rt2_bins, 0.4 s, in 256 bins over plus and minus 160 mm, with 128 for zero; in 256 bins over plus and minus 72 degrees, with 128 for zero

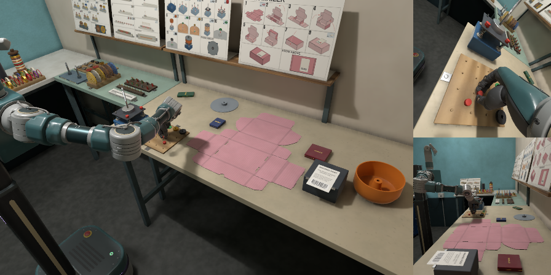R 525 -276 27, 1 0 -100, 26 96 0, 8, tips 15 35 124, 24 56 126, 6 59 125, -10 40 62, -21 39 56. Base. Camera -199 -1174 834, 60 53 -60, 60 -79 -9

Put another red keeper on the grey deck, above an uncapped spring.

0 129 137 148 128 128 128 255 128 128 128 128 128 128 128 128 128 128 129 126 127 128 126 128 128 128
